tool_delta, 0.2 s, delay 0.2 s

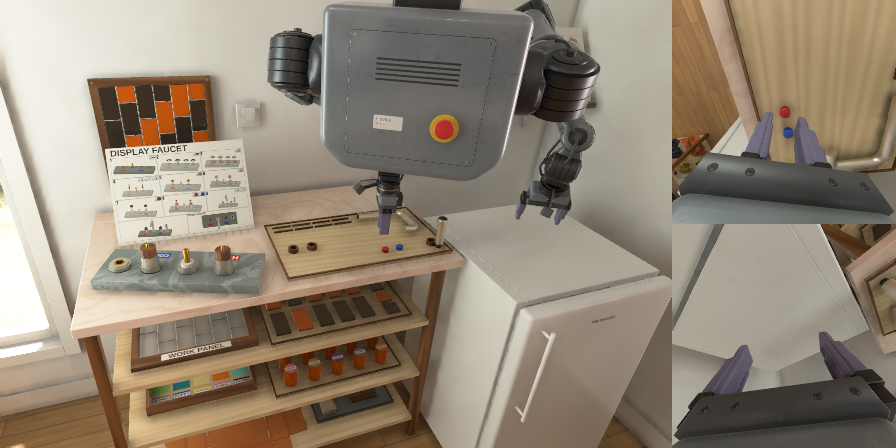R 595 577 1145, 11 88 46, -97 0 23, 94. L 171 669 1213, -1 100 0, -1 0 100, 32. Base. Camera 766, 2 48 88, 100 -4 0

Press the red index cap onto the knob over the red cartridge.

R501501500500500500500 L484504541500500502500 B500500500
